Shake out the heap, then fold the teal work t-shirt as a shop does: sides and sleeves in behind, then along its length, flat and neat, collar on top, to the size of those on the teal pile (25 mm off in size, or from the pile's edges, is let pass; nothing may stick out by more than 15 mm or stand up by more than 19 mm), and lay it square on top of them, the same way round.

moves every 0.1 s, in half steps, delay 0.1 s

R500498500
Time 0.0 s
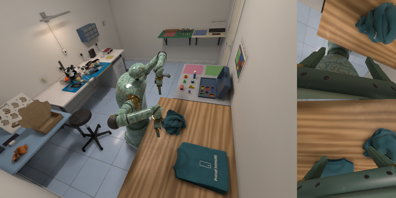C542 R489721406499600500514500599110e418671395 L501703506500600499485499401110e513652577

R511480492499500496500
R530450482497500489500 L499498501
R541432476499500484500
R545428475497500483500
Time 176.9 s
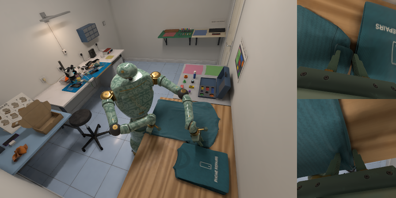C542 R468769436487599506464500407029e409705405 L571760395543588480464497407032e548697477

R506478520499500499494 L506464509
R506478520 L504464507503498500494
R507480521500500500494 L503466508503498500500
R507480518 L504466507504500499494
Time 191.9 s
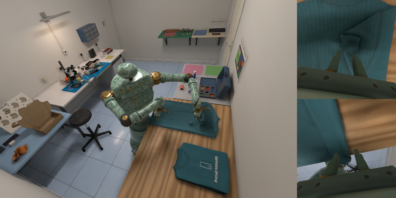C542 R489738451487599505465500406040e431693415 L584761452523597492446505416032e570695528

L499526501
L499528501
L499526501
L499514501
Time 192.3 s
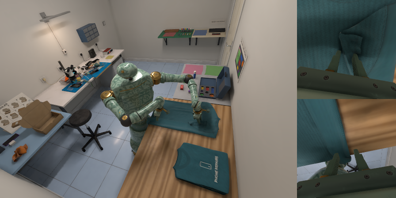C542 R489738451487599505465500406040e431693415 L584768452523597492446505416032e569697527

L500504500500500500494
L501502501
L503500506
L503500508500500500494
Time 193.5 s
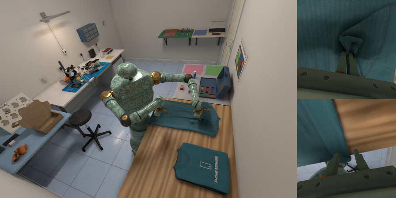C542 R489738451487599505465500406040e431693415 L586768455522597491446505416005e569697530

hold
L500500500500500500500
L500500500500500500504
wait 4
L501496507
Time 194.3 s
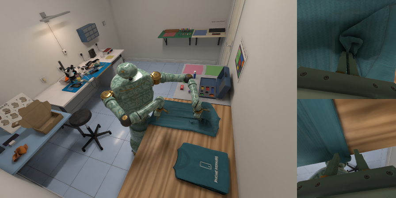C542 R489738451487599505465500406040e431693415 L586768455523597492446505416004e569697530

L503492514
L503488517
L503488517
L503488517
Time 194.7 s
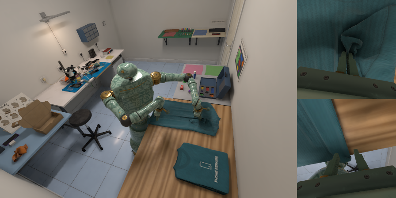C542 R489738451487599505465500406040e431693415 L587766458523597492446505416004e570695533

L503488517
hold
hold
hold
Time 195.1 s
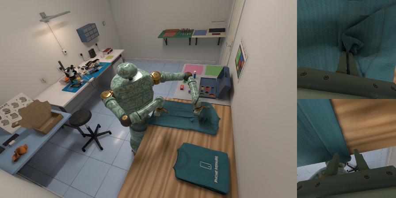C542 R489738451487599505465500406040e431693415 L587765460523597492446505416004e570695535

hold
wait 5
L497500492
L494504483
L494504480
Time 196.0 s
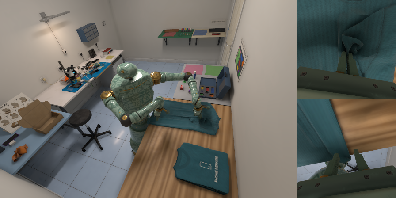C542 R489738451487599505465500406040e431693415 L587765459523597492446505416004e570695533

L494504480
L493504479
L492504480499500501510
L494502489499498501508
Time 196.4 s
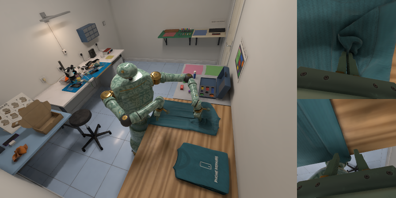C542 R489738451487599505465500406040e431693415 L586766454523597492446505416004e569697529

hold
hold
hold
hold
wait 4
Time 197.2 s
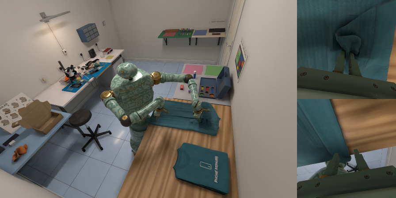C542 R489738451487599505465500406040e431693415 L585767453522597491447505415012e569697529

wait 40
L500498500500500500512
hold
hold
hold
L499496501
L500484500
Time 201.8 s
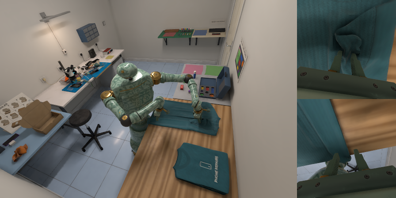C542 R489738451487599505465500406040e431693415 L585766453522597491447505415024e569697529

L500470500
L499464501
L496462499500500500503
L483456486
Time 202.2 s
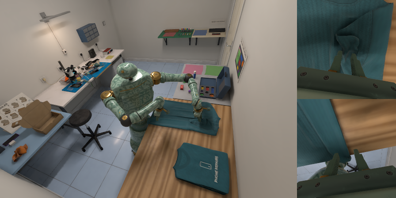C542 R489738451487599505465500406040e431693415 L585760453522597491447505415025e570694530

L468452470501500499503
L461448463
L462452467e499482465
L476472482e499486479
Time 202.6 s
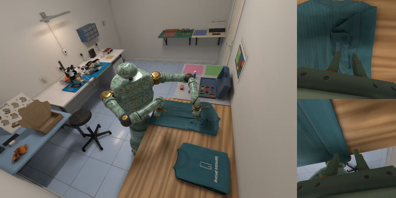C542 R489738451487599505465500406040e431693415 L578750447523597492447505416030e570691523

L492490494e500492494
hold
hold
L503522508497490503500
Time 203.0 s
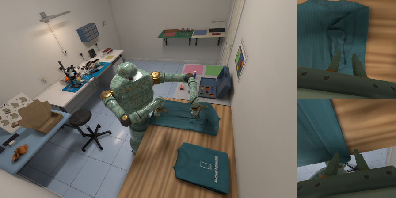C542 R489738451487599505465500406040e431693415 L576747445522597492447505416030e570690522

L506546517494478506500
L508556520496474507500
L508552517497476506500
L504540513497486503500
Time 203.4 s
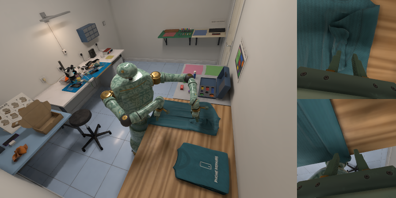C542 R489738451487599505465500406040e431693415 L578757449520598492460501408030e570694525

L500528506
L499524501
L499522501
L499522501
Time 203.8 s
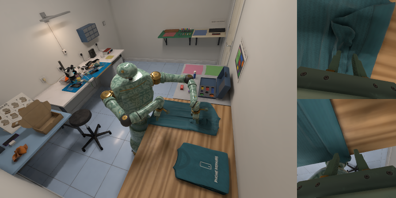C542 R489738451487599505465500406040e431693415 L578764450519598492464500407030e569696525

L499522501
hold
L500502500
hold
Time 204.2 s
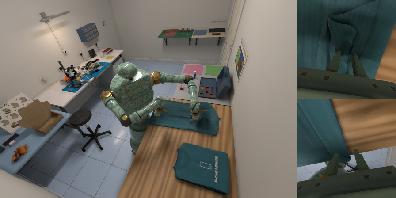C542 R489738451487599505465500406040e431693415 L578768450519598492464500407030e569697525

L499500501500500500494
hold
hold
hold
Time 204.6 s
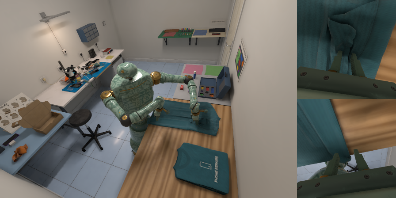C542 R489738451487599505465500406040e431693415 L578768450519598492464500407024e569697525

L500498500500500500494
hold
L499500501
hold
L500498503500500500495
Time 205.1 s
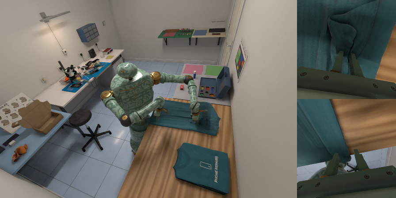C542 R489738451487599505465500406040e431693415 L578768450519598492464500407018e569697525

hold
hold
L500500500
L500500500500500500496
L500500503
